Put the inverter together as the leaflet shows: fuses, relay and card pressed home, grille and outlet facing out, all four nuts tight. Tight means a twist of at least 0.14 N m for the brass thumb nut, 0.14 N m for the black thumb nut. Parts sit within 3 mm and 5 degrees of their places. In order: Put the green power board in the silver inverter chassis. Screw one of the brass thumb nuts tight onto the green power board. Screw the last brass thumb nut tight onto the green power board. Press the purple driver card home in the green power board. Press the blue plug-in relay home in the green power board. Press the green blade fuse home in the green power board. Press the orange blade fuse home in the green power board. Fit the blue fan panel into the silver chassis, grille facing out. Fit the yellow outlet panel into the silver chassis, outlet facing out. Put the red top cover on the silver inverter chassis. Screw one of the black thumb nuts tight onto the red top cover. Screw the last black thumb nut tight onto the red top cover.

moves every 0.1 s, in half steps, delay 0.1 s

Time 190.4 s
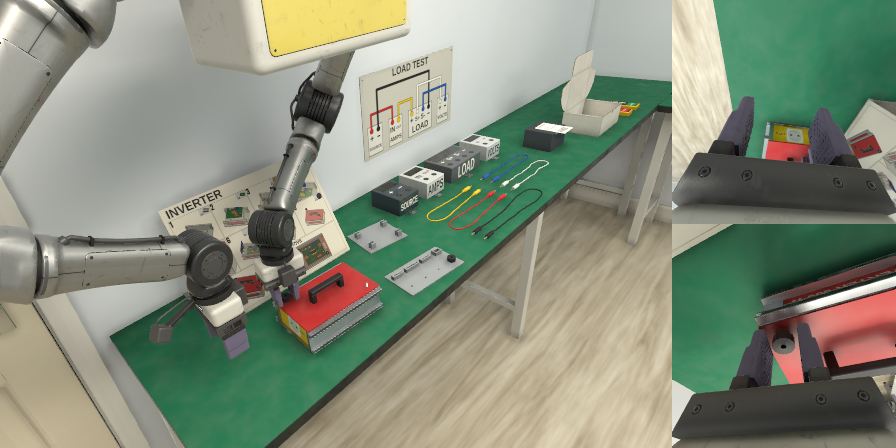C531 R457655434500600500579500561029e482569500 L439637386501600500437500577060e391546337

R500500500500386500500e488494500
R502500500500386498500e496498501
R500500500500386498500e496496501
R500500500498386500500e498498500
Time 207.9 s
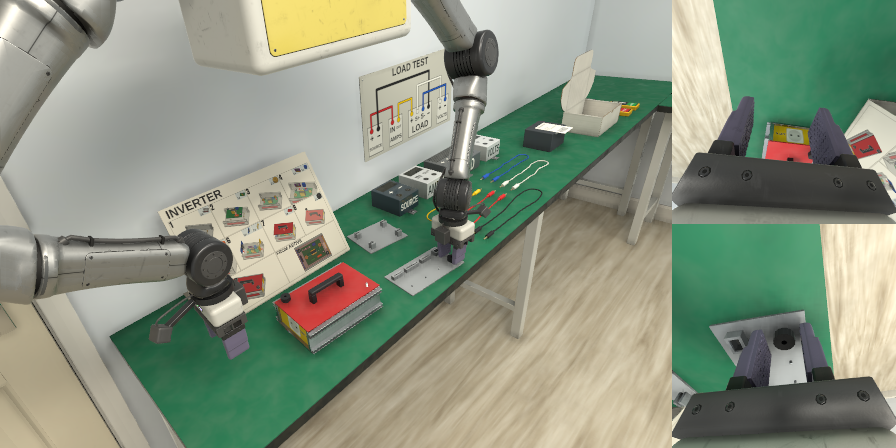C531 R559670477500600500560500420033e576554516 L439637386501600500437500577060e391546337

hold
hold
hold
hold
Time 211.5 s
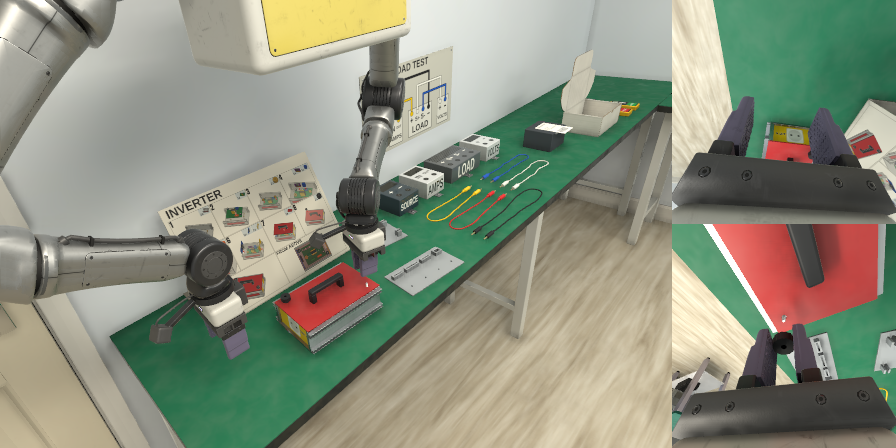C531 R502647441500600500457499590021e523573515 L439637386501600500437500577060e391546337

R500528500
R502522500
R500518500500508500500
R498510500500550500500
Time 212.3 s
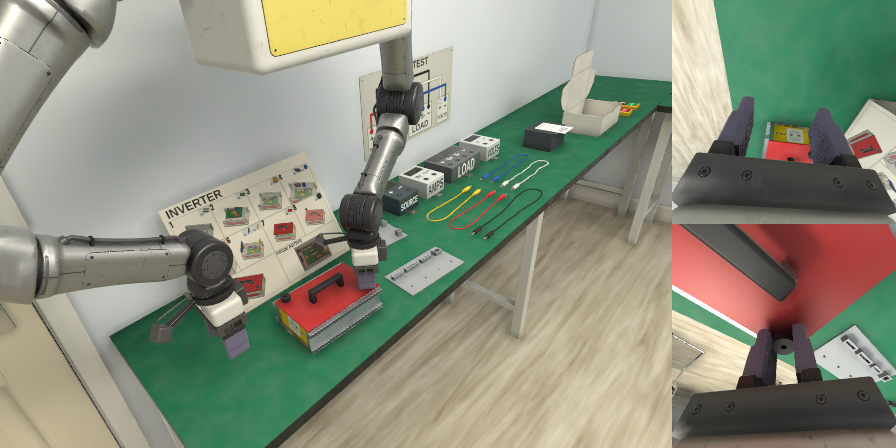C531 R502655441500600500512500599021e535575508 L439637386501600500437500577060e391546337

R496502501500620500500
R496502501500620500500
R496502501500620500500
R496502501500620500500
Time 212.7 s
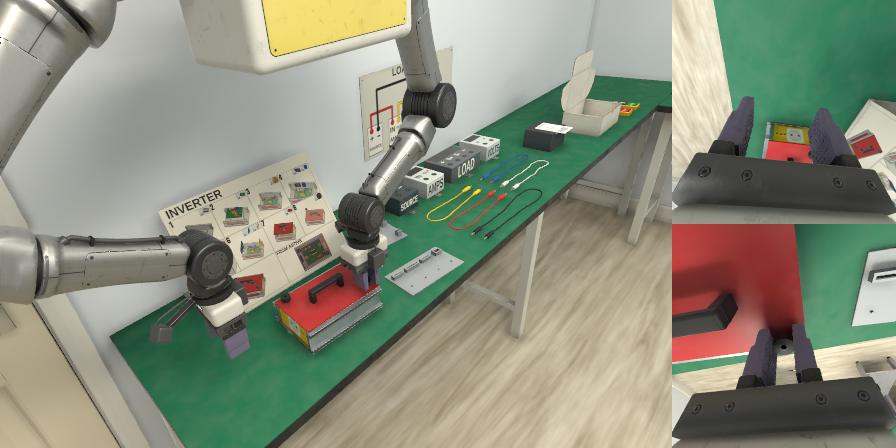C531 R502655441500600500584500554021e550575498 L439637386501600500437500577060e391546337

R496502501500622500500
R496502501500622500500
R496502501500620500500
R496502501500620500500
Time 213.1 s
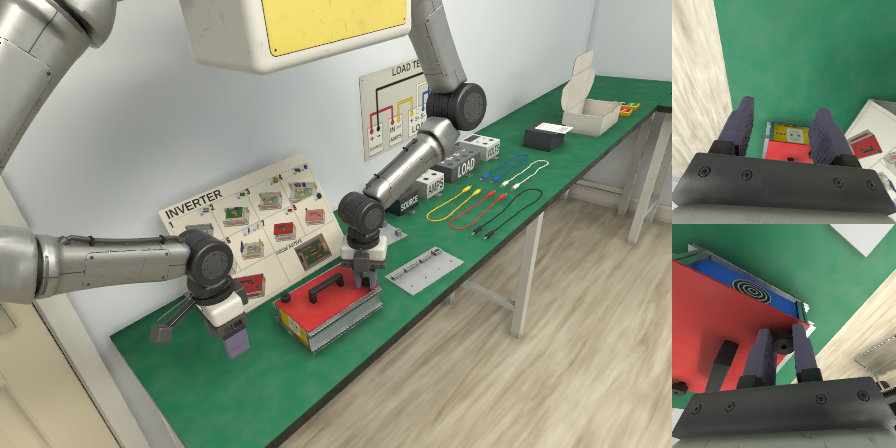C531 R502655441500600500595500468021e561573485 L439637386501600500437500577060e391546337

R496502501500620500500
R496502501500620500500
R496502501500622500500
R496502501500622500500e512480414
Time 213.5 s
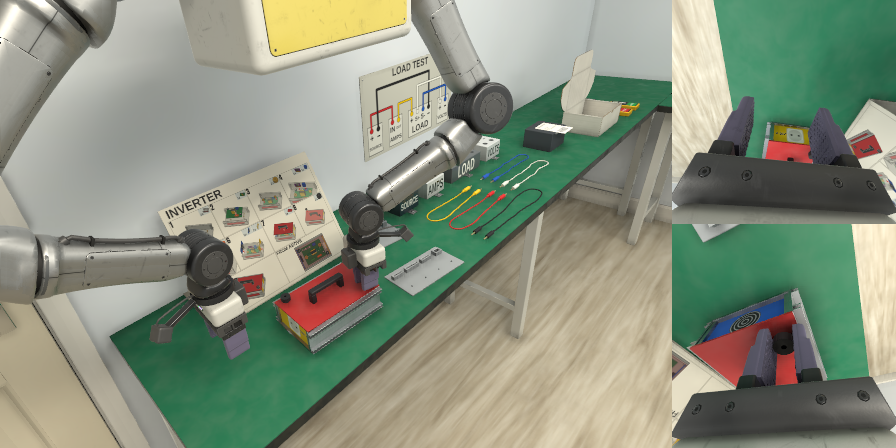C531 R502655441500600500536500407021e569570468 L439637386501600500437500577060e391546337

R496502501500620500500
R496500501500620500500
R496500501500620500500
R496500501500620500500
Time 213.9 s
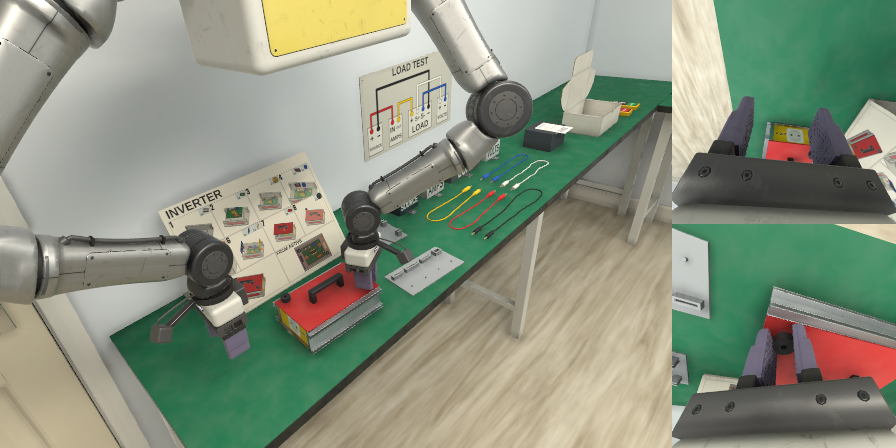C531 R502655441500600500451500413021e570565448 L439637386501600500437500577060e391546337

R496500501500620502500
R496500501500620502500e457466402
R496500501500620500500
R496500501500620500500e437468414
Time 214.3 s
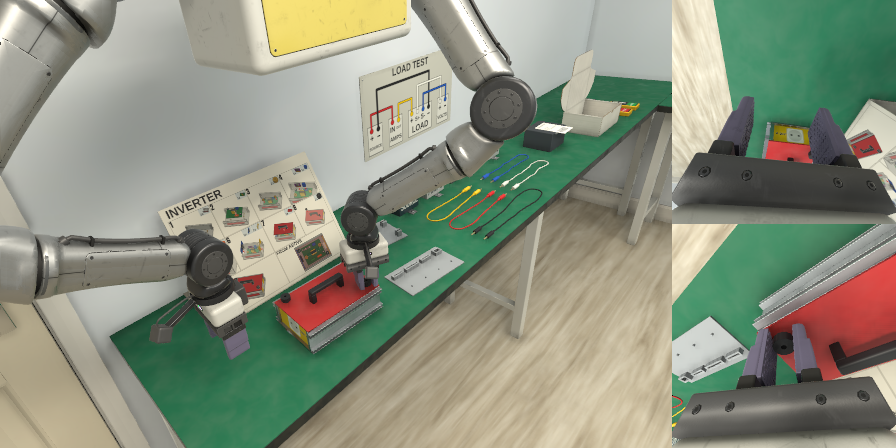C531 R502655441500600500401500483021e564558427 L439637386501600500437500577060e391546337

R496500501500620500500e458480451
R496500501500620500500e485492483
R496500501500620500500e498500498
R496500501500620500500e500500500
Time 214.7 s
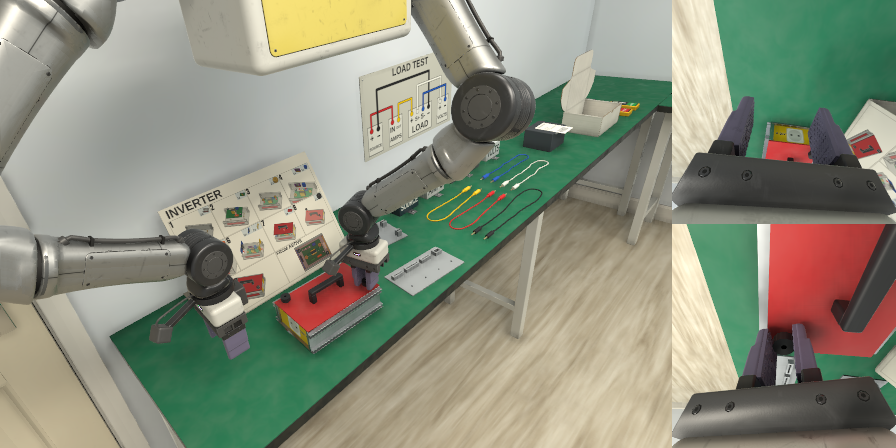C531 R503655441500600500424500565021e556553415 L439637386501600500437500577060e391546337

R496500501500612500500e500500502
R496500501500570500500e500500502
R496500501500526500500
hold
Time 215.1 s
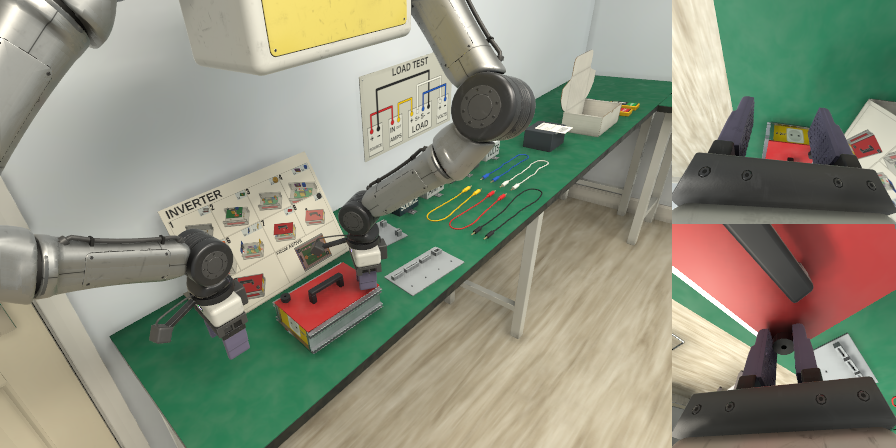C531 R503655441500600500488500599021e556553415 L439637386501600500437500577060e391546337

hold
R496500501500500500510
R496500501500500500508
hold
hold
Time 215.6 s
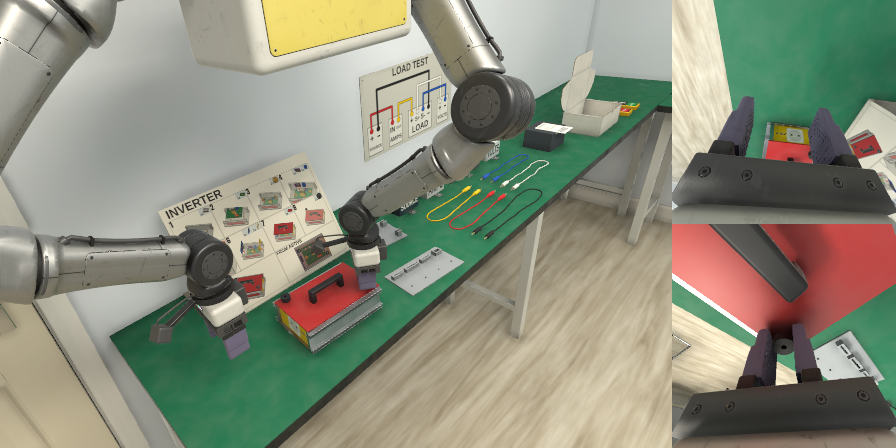C531 R503655441500600500490500600021e556553415 L439637386501600500437500577060e391546337

hold
hold
R500498500500478500500
R498498500500442500500e539520546
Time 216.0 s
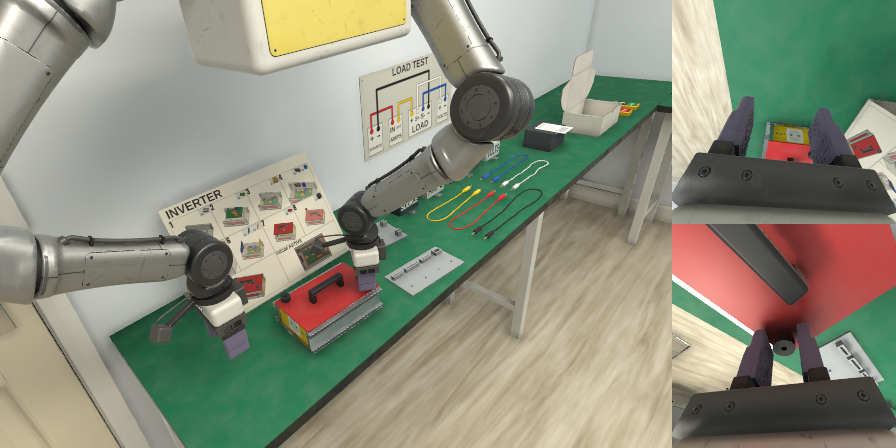C531 R502655441500600500490500600029e556553415 L439637386501600500437500577060e391546337

R500500502500410500500
R500502502500392500500e556534591
R500500500498382500500
R502500500498380500500
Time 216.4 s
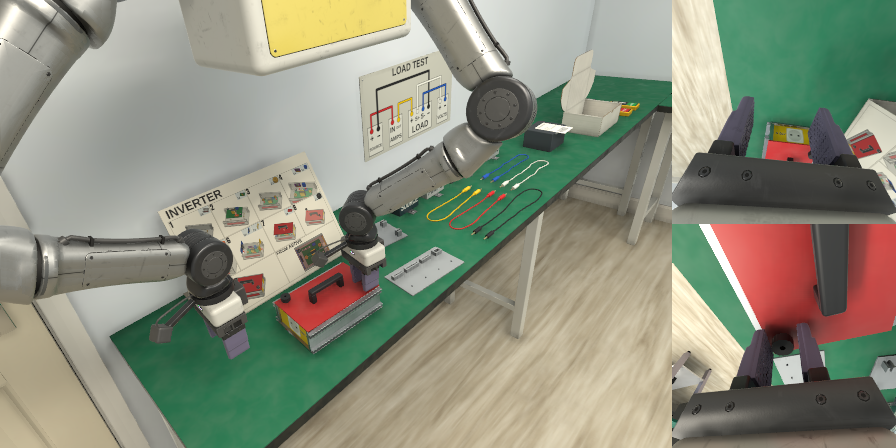C531 R502655441500600500436500577029e565559429 L439637386501600500437500577060e391546337

R500500500500380500500e526532605
R500502500500380500500
R500502502498382500500
R500500500498382500500e494526599
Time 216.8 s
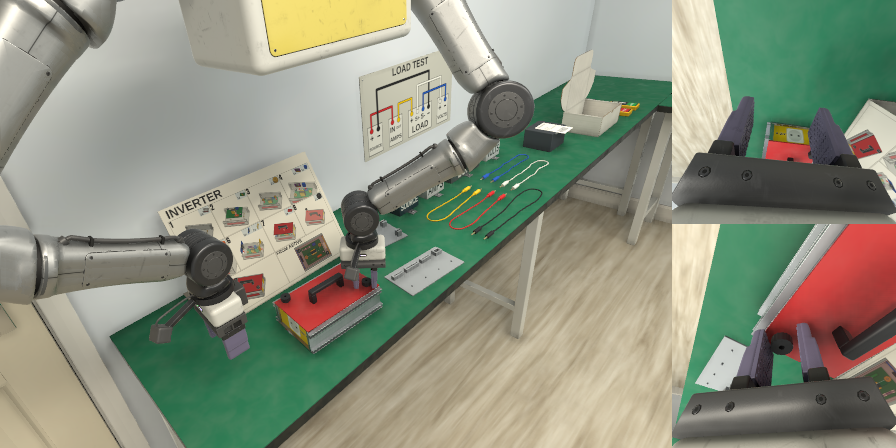C531 R502655441500600501400500497029e570566451 L439637386501600500437500577060e391546337

R500500498500380500500
R498500500500380500500
R500500500498380500500e473518586
R500500500498380500500
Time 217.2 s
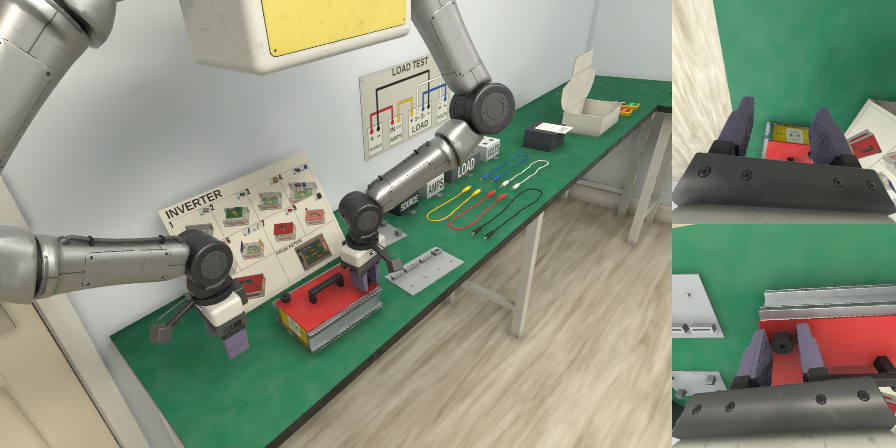C531 R502655441500600501440501420029e568570470 L439637386501600500437500577060e391546337

R500500502500382500500
R498500498500382500500e454514572
R500500500500380500500
R498500502500380500500
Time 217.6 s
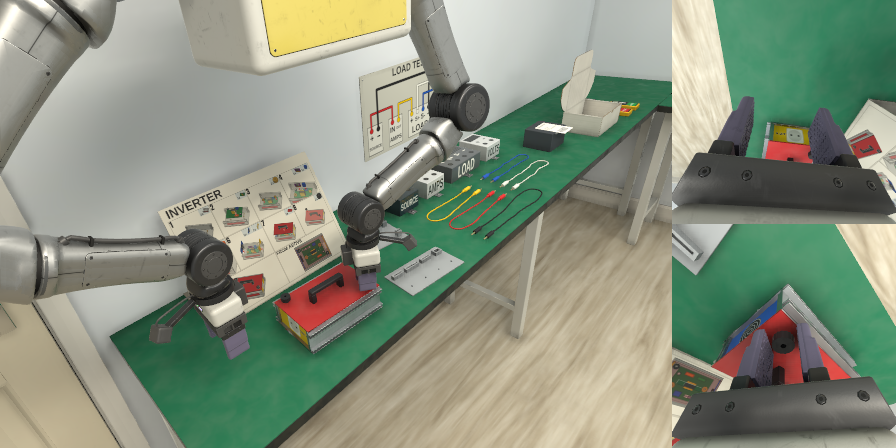C531 R502655441499600500524500403029e560574487 L439637386501600500437500577060e391546337

R500500498500380498500
R500500498500380498500e435506557
R498500500500380500500
R498500502500380500500
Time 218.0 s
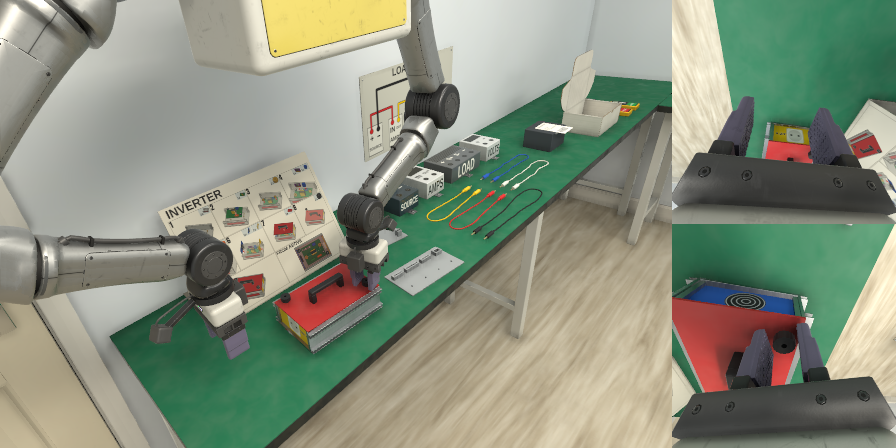C531 R502655441500600500591500459029e548575500 L439637386501600500437500577060e391546337

R500500498498380498500
R500500498498382498500e418496540
R498500500500382500500
R498500500500380500500
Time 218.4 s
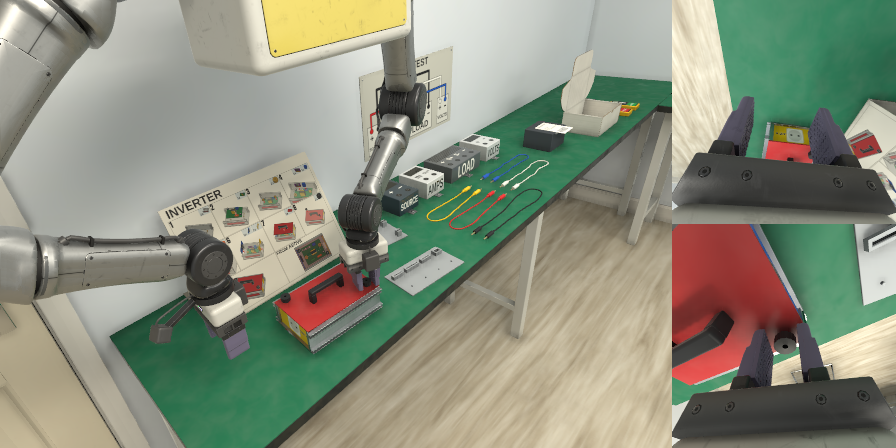C531 R502655441500600500589500545029e532575509 L439637386501600500437500577060e391546337

R500500500500382500500e420492519
R500500500500384500500e453494511
R502500500500386498500e486498503
R502500500500386498500e498498500
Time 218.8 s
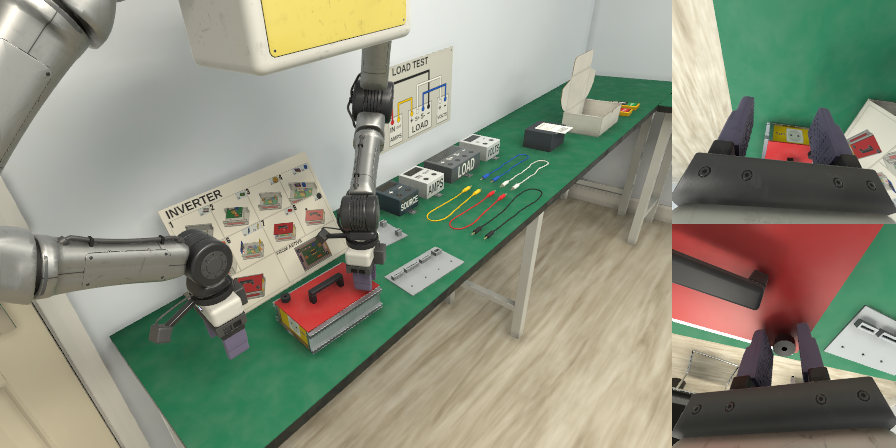C531 R502655441499600500521500598029e516573513 L439637386501600500437500577060e391546337

R500500500500404500486e502500502
R498500500500446500500
hold
hold
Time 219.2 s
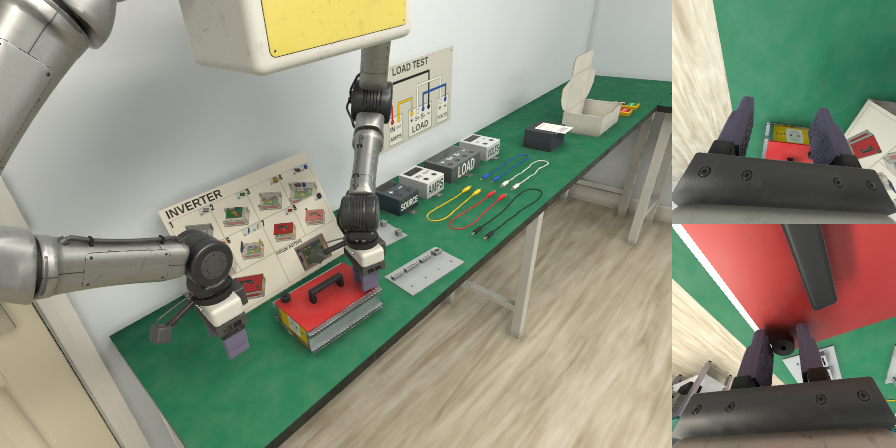C531 R502655441500600500457500590023e516573513 L439637386501600500437500577060e391546337

hold
hold
R498500500498518500495
R498500500498564500500
R498500500500602500500
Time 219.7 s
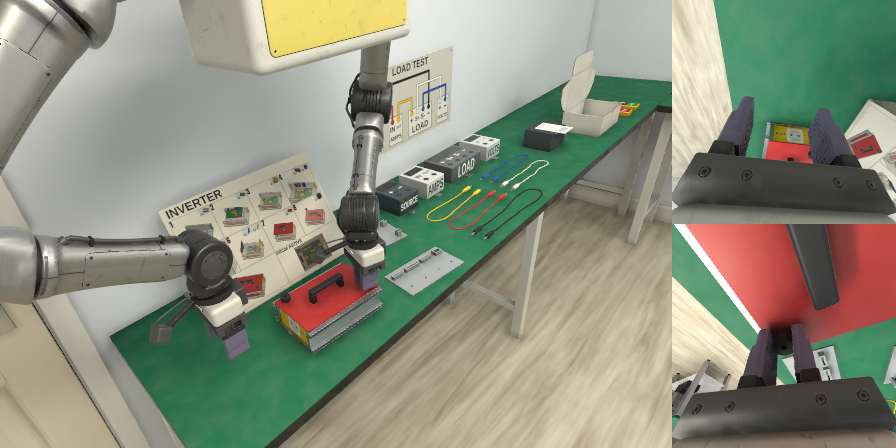C531 R502655441500600500461500592019e517573513 L439637386501600500437500577060e391546337

R498500500500616500500
R498500498500618502500
R498500498500618500500
R498500498500618500500
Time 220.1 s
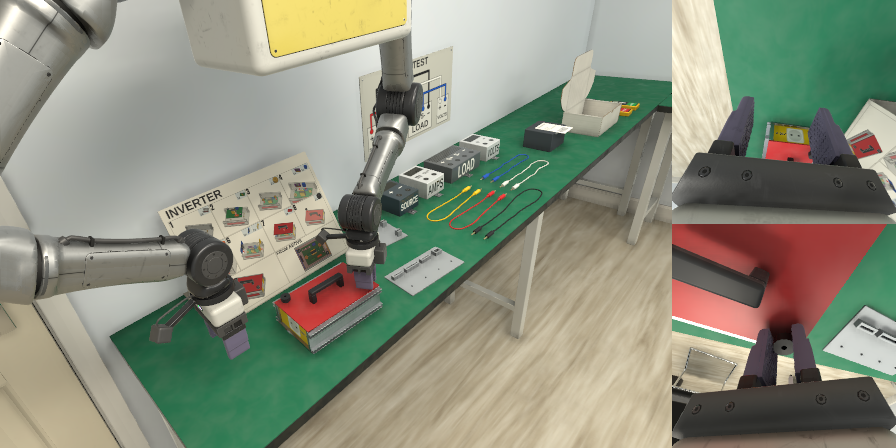C531 R502655441500600500540500592019e535575508 L439637386501600500437500577060e391546337

R498500498500618500500
R498500498500618500500
R498500498500618500500
R498500498500618500500
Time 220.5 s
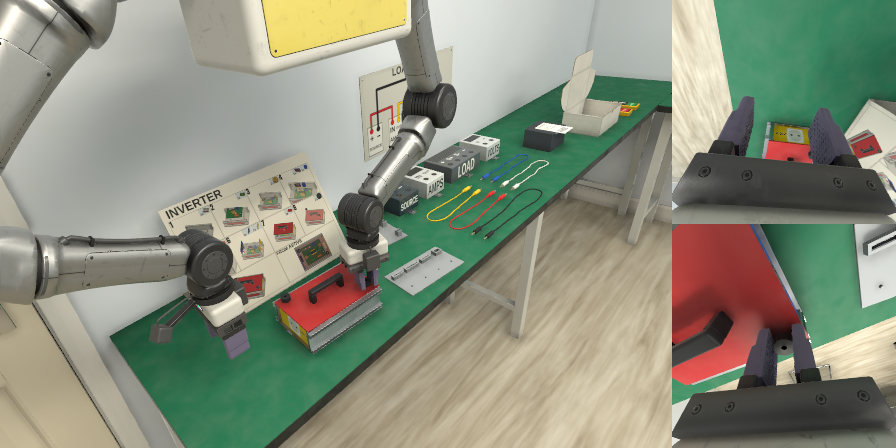C531 R502655441500600500596500527019e550575498 L439637386501600500437500577060e391546337

R496500499500618500500
R496500499500618500500
R496500499500618500500
R496500499500618500500
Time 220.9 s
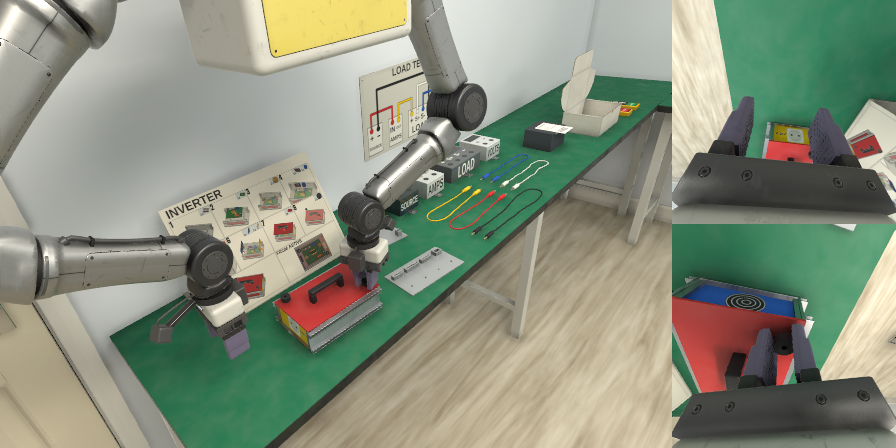C531 R502655441500600500582500443019e562573485 L440637386501600500437500577060e391546337

R496500499500618500500
R494500499502618500500
R494500499502618500500e517482415
R494500499500618502500
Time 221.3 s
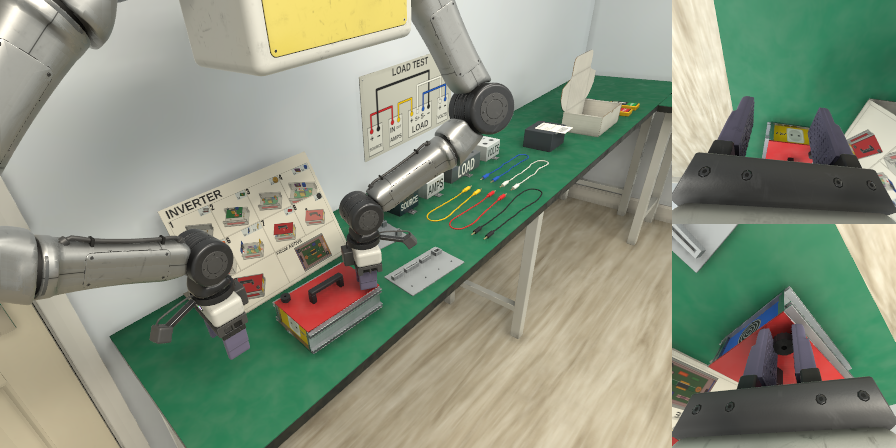C531 R503655441501600500508500400019e569570467 L440637386501600500437500577060e391546337

R494500499500618502500
R494500501500618500500
R494500501500618500500e486472403
R494500501502618500500
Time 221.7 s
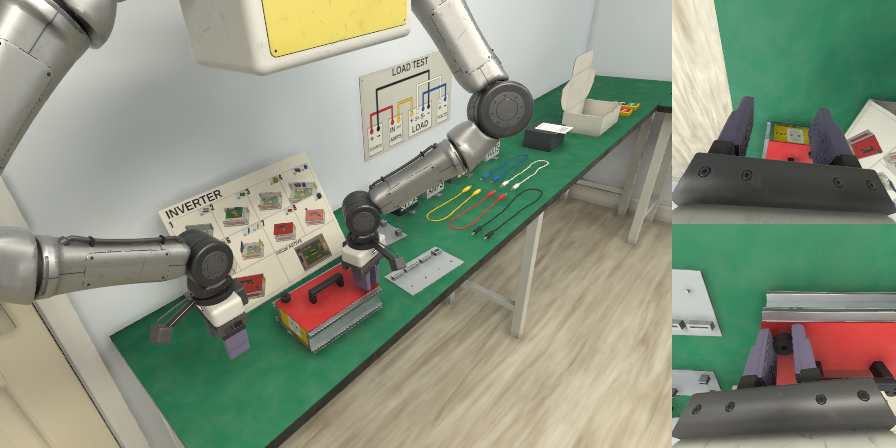C531 R503656441500600500428500431019e571565447 L439637386501600500437500577060e391546337

R494500501502618500500
R494500501500618500500e456468405
R494500501500618500500
R496500501500618500500e438470420
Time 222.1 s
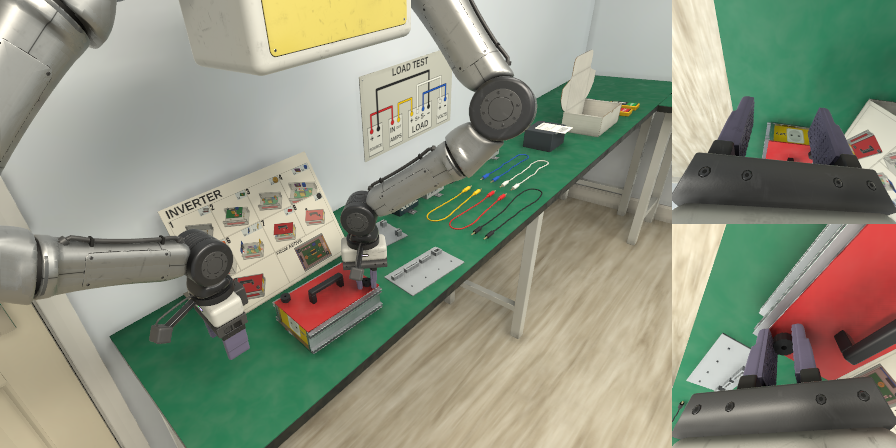C531 R502656441500600500401500512019e564558426 L439637386501600500437500577060e391546337

R496500501500618500500e464484458
R496500501500618500500e488496488
R496500501500618500500e496500499
R498500500500600500510e495498497
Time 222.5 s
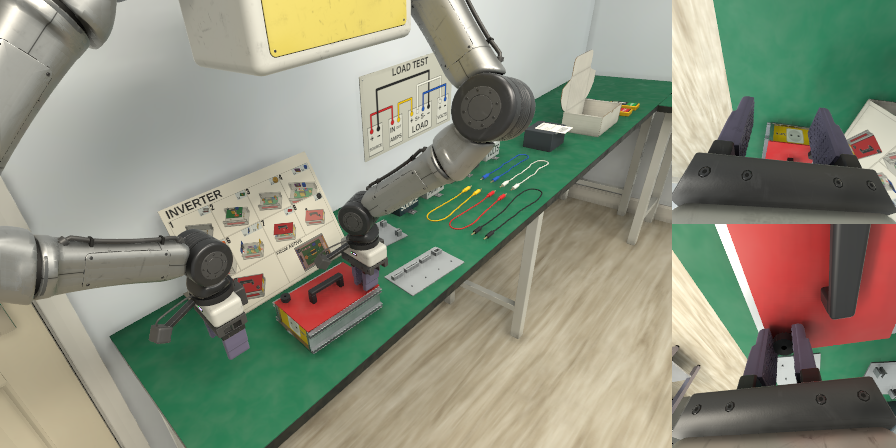C531 R502656441500600500446500584019e556553415 L439637386501600500437500577060e391546337

R498500500500556500500
R498498500
hold
hold
